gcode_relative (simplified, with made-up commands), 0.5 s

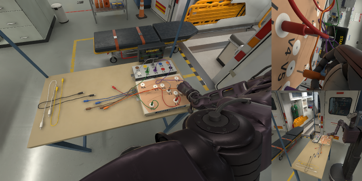R 317 -486 929, 37 -73 -57, 90 42 3, 2, tips 14 28 90, 16 47 92, 6 38 52, -9 37 47, -18 36 42. Base. Head -28 57. Camera 111 -37 1495, 48 -25 -84, -47 -88 0

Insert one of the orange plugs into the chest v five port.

G91 G1 X1.5 Y-0.8 Z-12.8 A1.6 B0.4 C0.0 S0.0
